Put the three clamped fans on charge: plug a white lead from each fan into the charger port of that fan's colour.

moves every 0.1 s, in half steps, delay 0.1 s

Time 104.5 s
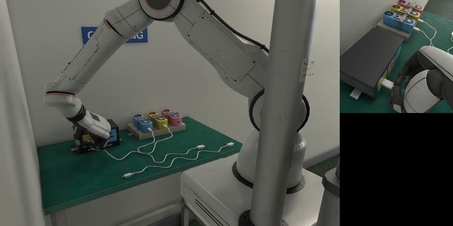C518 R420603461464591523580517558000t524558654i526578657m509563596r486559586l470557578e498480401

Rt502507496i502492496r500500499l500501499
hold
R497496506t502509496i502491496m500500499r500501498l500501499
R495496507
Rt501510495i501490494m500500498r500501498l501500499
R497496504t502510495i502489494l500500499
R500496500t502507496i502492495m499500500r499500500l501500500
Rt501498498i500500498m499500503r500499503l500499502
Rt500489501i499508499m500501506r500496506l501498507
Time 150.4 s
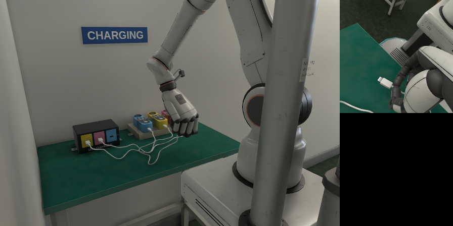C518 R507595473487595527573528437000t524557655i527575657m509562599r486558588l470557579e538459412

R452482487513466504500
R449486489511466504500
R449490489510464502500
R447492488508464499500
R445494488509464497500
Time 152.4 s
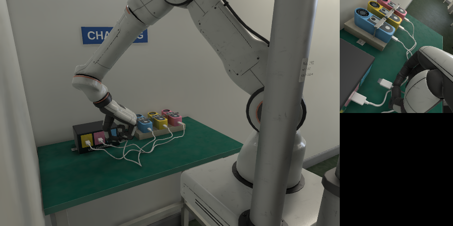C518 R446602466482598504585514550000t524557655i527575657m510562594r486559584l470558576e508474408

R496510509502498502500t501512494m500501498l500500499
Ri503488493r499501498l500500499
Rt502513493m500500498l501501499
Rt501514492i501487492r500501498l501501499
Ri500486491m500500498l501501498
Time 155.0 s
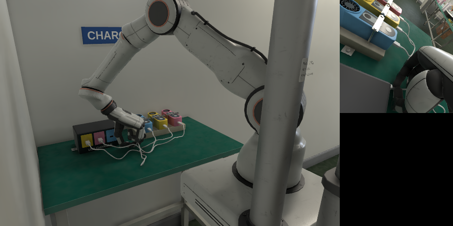C518 R458613479499600498595501531000t519557655i527574657m509563592r485559583l469558575e500488421

R502504498
Rt506505498
R500502500500502500500t505504498i500497498m500500501l500500501
R502500500t505498499i499503499m500500503r500499503l501499502
R502496500t505492500i498510499m500501506r501496506l501498508
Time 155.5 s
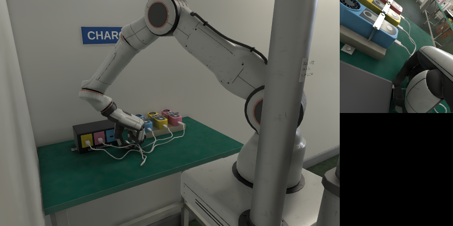C518 R458614478499600498595501530000t519557654i527574657m509563594r485559583l469557576e499489421

Rt505490501i498512500m500499509r500498509
R502492500
R502486498m500499505r500501504l500500503
R502478498m500500503
R502474498
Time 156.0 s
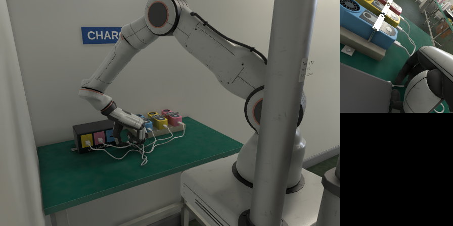C518 R458612478499600498595501530006t524547655i525587657m509562604r486557593l469555584e500487421

R502480500
R502488500i500499500
hold
hold
hold
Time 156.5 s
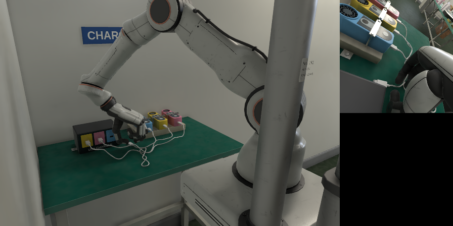C518 R458609479499600498595501530006t524547655i525587657m509562605r486557594l469555585e501486420

R504504503500486500500
R503508507500474500500
R505508507500470500500
R505508507500472502500
R505508507500472502500
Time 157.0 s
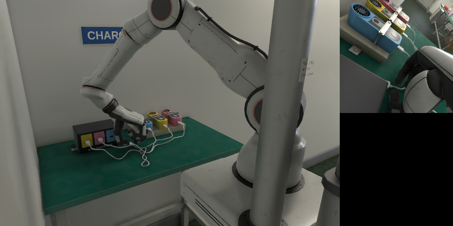C518 R458611480500600497587502549006t524547655i525586657m509562605r486557594l469555585e503484419

R505508507502476500500
R504510503502486500500
R502514500
R502512500
R502508500t500503500i500497500
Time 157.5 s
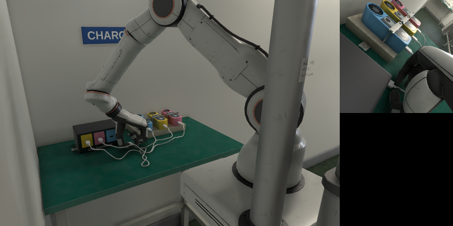C518 R459614481500600498581501559006t524547655i525586656m509562605r486557594l469555585e503483418

R502506498t500505500i500496501
R502506498
Rt500504500i500496501
Rt500503500i500496501
Rt500503500i500496501
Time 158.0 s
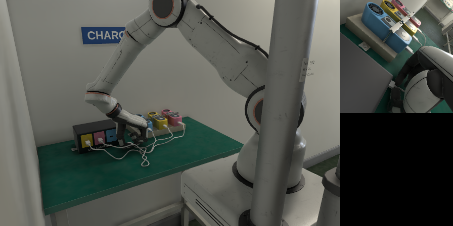C518 R459615482500600498581501559000t524553655i526581656m509562605r486557594l469555585e503483418

Rt500503500i500496501
Rt500504500i500496501
Rt500504500i500496501
Rt500499500i500499501
Rt501505497i501495498m500500499r500500499l501500498
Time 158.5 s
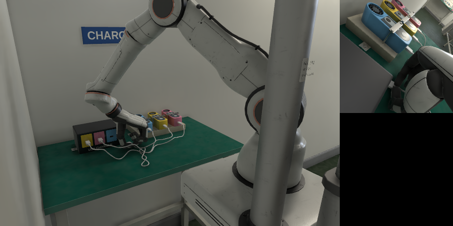C518 R459614482500600498581501559000t524555655i526578656m509562605r486557594l469555585e503483418

Rt502511494i502490495m500500496r500500496l501501496
Rt502516492i502486493m500500495
Rm500500495r500500496l501501496
Rm500500495r500500496l501501496
R503502496m500500496r500500496
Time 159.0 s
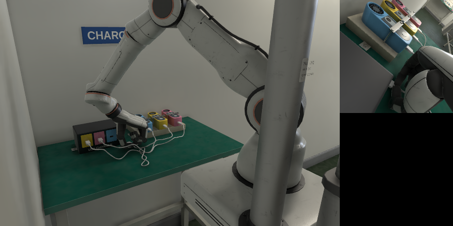C518 R459615481500600498581501559000t524557654i526576655m509562598r486557588l470557579e503483418

R504486491m500500496r500501496l500501497
R503466482m500500496r500501496l500501497
R493446470501500504500t502511494i502490494m500500496r499501496l500501497
R481440462503502509500t502508496i502493496m500500496r499501497l500501497
R471452458503506515500t501505498i501496498m500501497r499502498
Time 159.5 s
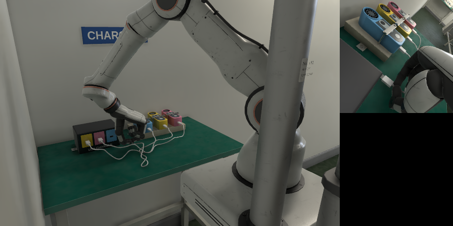C518 R456605476496600499581503559000t524558654i527575656m510562592r486558582l469559574e507477413

R466472461504510521500t501502499i500498499m500501500l501500500
R467490470504508521500m499500503r500501502l501499502
R468498476505506517500m499500505r500500504l501498504
R475506483m500500505r500499504
R479508490501500504500m500500504r500499503l500499503
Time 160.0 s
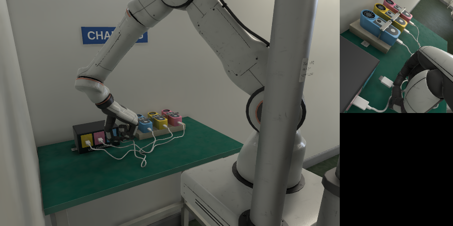C518 R447603468482598504583513554000t524557654i526576656m509562595r486559585l470557577e508473408

R491506496
Rl501500500
Rm500500499r500501499
hold
hold
R502498498502498502500
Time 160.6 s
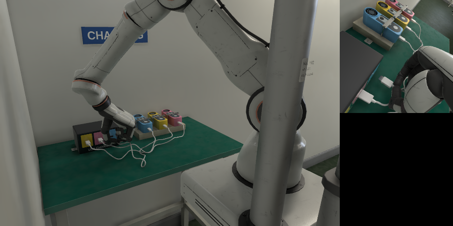C518 R445604468481598504583514554000t524557654i526576656m509562596r486559586l470557578e507474408

R504498499505496505500
R504498499511492506500
R504498499517490507500
R505498497517492509500
R505498497513492508500m500500501
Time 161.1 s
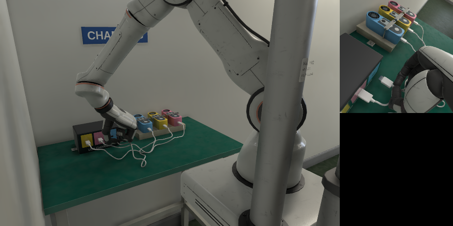C518 R445603468475596512579513561000t524557654i526576656m509562596r486559586l470557578e510471405

R504500499509494506500r500500501
R502498498507496505500
hold
Rr499500499
hold
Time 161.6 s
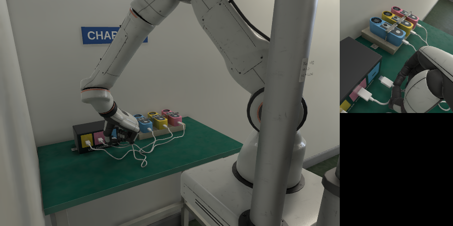C518 R445603468470594517576512564000t524557654i526576656m509562597r486559586l470557578e511469404

hold
R501500504m500500499
R498500510
R496500511502498502500
R496498509
R496498509
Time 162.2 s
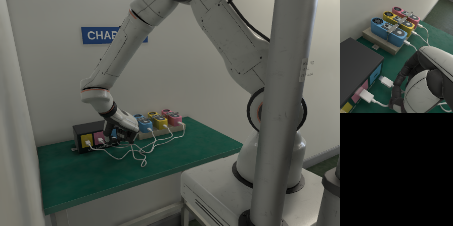C518 R444604470470594517575512565000t524557654i526576656m509562596r486559586l470557578e511470405

R496498511
R496498511
R496498509
R497498508
R496496509m500500501
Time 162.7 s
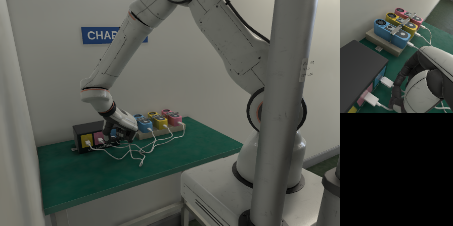C518 R443604472470594517575512565000t524557654i526576656m509562596r486559586l470557578e510471406

R494496511r500500501
R492496513m500500502l500500501
R492496513
Rr500500501
Rm500500501r500500501l501500501
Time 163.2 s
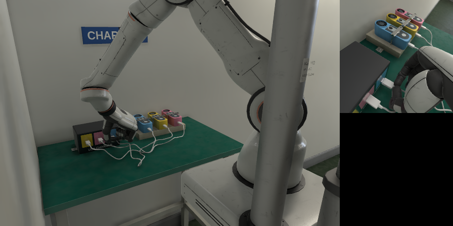C518 R443604474470594518575512564000t524558654i526577656m509562598r486558587l469557579e509472406

Rt501503499m500500502
Rr500500501
R490496510
R488496512
R487494516
R485492516
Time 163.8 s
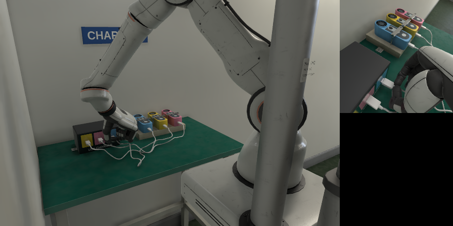C518 R442604474470594518576512564000t524558654i526577656m510562599r486558588l470557579e509472407

hold
hold
R487496516
R487496518
R490494512
R493496507l500500501
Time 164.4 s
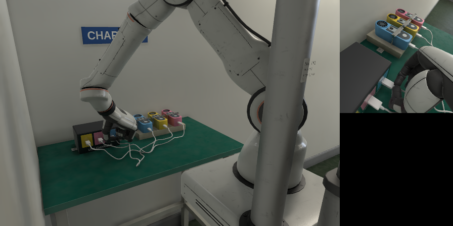C518 R442604474470594518576512564000t524558654i526577656m510562599r486558588l470557579e509472407

R493496503t501499500i500499499m499500502r500499502l500499502
R496494501t500493501i499506500m499500503r500500503l500500502
Rt500488501i499510500m500499504r500500503l500500502
Ri499510501m500500503r500500503l501500502
Ri499509501m500501503l501500502
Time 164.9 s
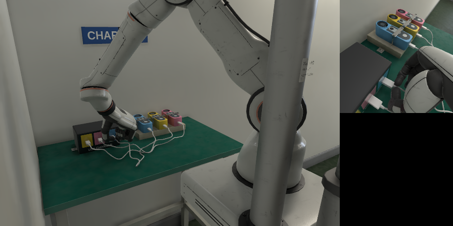C518 R442603474470594518575512565001t524549655i526583655m509561603r486558591l469556582e509472406

Ri499507502r500499502
Rl500499501
Ri500499500
hold
Ri500498500
hold
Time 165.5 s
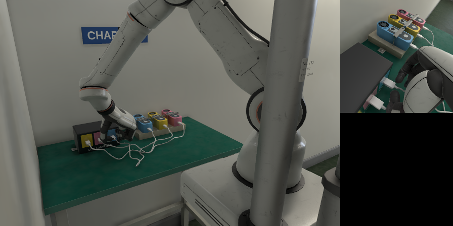C518 R441603475470594517575512565009t524545655i525589657m509562605r486557593l469555584e509472407

R502498498i500499500
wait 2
R503496492497512491500
R504496489493524482500t500502500i500497500
R502498490489528480500t500504500i500495500
R503498494489526480500t500504500i500495500
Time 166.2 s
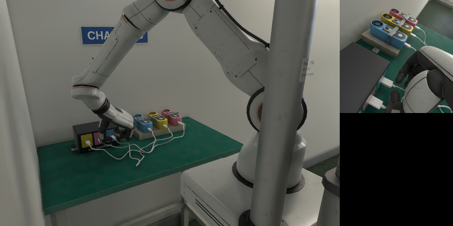C518 R442603473481597517584507553005t524547655i525586657m509562605r486557593l469555584e504477408

R503498496494516487500t500504500i501494500
Rt500503500i501494500
Rt500503500i501494500
R502498500t500503500i500494500
Rt500504500i500494499
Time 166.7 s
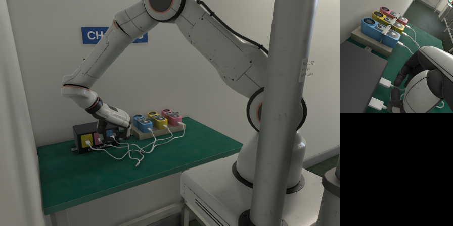C518 R443603472488598515588503547000t524552655i526578658m509562605r486557593l469555584e501480409

R502498502t500504500i501494499
Rt500504499i501494498
R500498502t500505499
R497498504t500500499i500499499
R497498506t501506497i501493496m500500498r500500498l501501499
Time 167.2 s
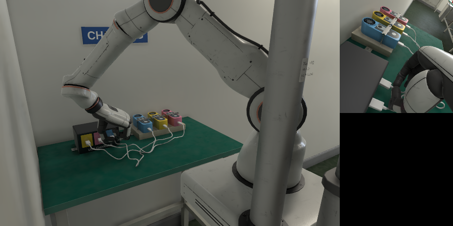C518 R442603473488598515588503547000t524556655i526575658m509562605r486557593l469555584e500481409

R496498509t502512493i503487492m500499495r500500496l501501496
R494498509t503517491i504483489r500500496
R494496513m500500495r500500496l501501496
R489496514m500500495r500500496l501501497
R492498513i503484490m500500496r500501496l501501497
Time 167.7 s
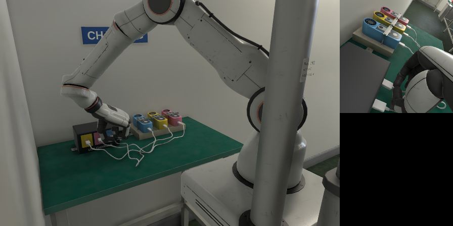C518 R442603474489598515588503547000t521557655i527574657m509562598r486557588l470557579e500482410

Rm500500496r500501496l500501497
Rm500500496r500501496l500501497
hold
R492496509m500501496r499501497l500501497
R493496507
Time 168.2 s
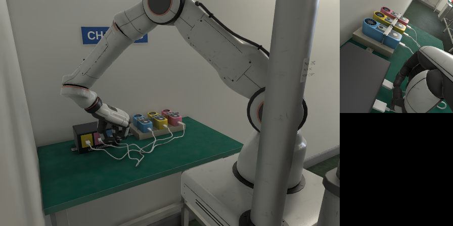C518 R442603474489598515588503547000t521557655i527574657m509562592r486558582l470558574e500482410

R495498505
R497496504t505510494i502491493m500500503r500500502l501499502
R498496502t504498498i500504497m500499508r500499503l501498505
Rt503490501i498513500m500500509r500499508l501497509
Rt502488502i497514501m500500509l500499506
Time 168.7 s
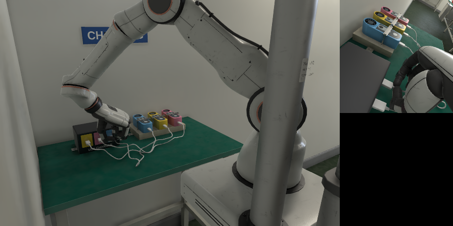C518 R441603474488598516588503547000t524554653i527579655m509562597r486557586l470557578e500481410

Rt500490502i497512502m499500508l500500504
Rt500496500i498504500m499500503r500500503l500500503
Rt500500499i500499500m500500503r500500503
Rr500500503
R505492497r500500502l501499501
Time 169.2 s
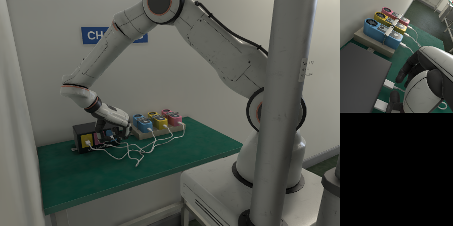C518 R441603474488598515588503547008t524545655i525589657m509562605r486557592l469556584e500482410

R510466488
R518438477500500502500r500500501
R533422461498498502500
R548420450496498501500
R555422443499496506500
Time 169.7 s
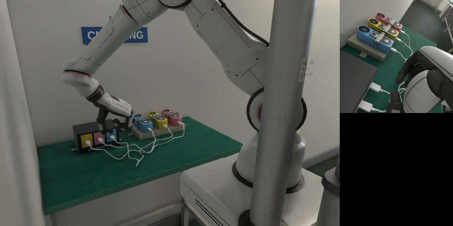C518 R448588466486598514587505548008t524546654i525588657m509562606r486557594l470555585e511470404

R560426440502496511500t500497500i499502499
R562430438506496513500t500493500i499507499
R560432440509494516500t500493500i499506500
R552444448509496516500
R542456459508496514500
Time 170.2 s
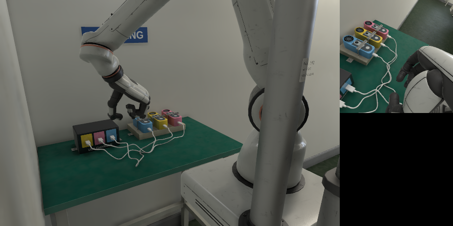C518 R462570451472594519583514553018t524539654i524594657m509562606r486557594l470555585e540454390

R524476478503498507500
hold
hold
hold
hold
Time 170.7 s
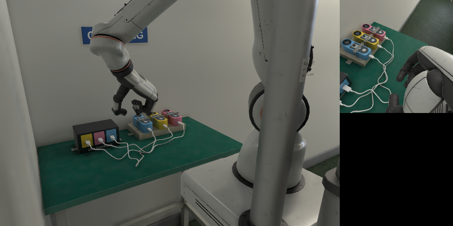C518 R465567448469593520582516554018t524538654i524594657m509562606r486557594l470555585e546453388

hold
hold
R502500502
hold
hold
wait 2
